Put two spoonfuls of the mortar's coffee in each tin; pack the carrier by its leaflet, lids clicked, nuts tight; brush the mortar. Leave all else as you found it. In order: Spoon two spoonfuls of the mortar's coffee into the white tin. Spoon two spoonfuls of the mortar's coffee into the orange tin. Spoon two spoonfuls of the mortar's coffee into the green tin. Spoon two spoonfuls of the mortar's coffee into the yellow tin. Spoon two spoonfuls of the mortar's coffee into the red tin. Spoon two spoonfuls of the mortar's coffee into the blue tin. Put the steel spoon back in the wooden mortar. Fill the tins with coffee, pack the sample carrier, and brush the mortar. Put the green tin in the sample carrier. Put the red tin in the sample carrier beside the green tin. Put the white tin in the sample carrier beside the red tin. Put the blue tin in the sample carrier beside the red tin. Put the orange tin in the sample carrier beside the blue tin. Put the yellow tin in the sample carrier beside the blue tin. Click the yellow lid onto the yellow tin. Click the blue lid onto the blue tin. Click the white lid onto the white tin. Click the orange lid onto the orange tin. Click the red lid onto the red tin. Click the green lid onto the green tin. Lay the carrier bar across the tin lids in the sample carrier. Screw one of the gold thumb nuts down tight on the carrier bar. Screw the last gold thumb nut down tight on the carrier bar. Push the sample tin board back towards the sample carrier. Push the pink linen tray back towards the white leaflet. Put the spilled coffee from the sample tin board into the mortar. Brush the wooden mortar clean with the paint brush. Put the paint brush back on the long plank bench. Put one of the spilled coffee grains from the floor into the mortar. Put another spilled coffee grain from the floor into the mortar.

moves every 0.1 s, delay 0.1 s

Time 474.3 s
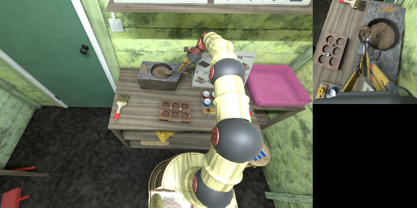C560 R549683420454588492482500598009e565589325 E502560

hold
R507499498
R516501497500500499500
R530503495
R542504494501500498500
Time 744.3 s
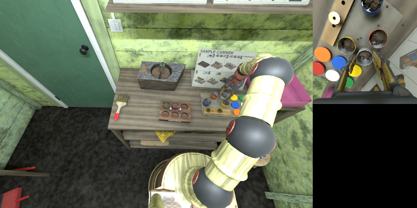C560 R639720393500600500449500586054e597585322 E502560

hold
hold
R499494499
R499487499
R497478498
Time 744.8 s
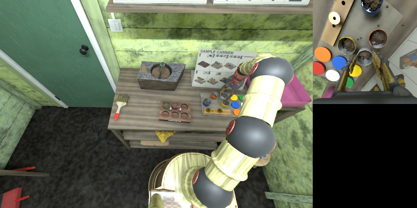C560 R639719393500600500449500586053e596584321 E502560

R493472497
R479475493500499500500
R458486487
R444495483
R440497482500499500500
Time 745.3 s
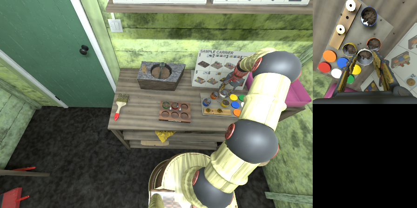C560 R626709390500600500448500586053e586572316 E502560

R441497482
R442497482499499501500
R442497482
R442497482500498501500
R442497482
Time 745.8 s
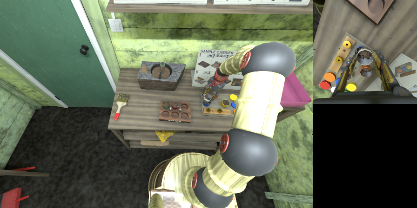C560 R595709381501600500447500585053e571562310 E502560

R441497481
R443497482499499501500
R447498484
R458498487
R472498491500499502500
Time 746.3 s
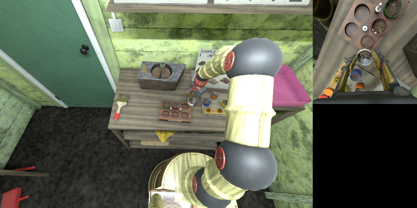C560 R565708372501600500445501584053e557557305 E502560

R486498495
R496498498
hold
hold
hold
